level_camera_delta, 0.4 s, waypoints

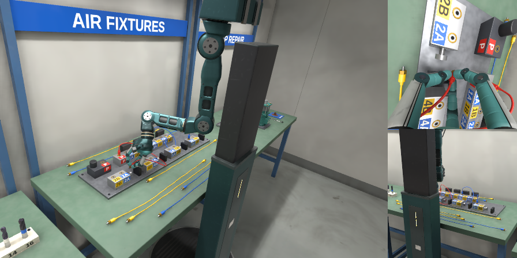R -221 669 988, -43 90 -7, -57 -21 79, 6, tips 0 -10 150, 9 5 150, -11 6 151. Base. Camera 730, 5 41 91, 99 -12 0

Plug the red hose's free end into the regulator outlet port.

R483429479495506500507t500518489i475486480m527485479 B500500500
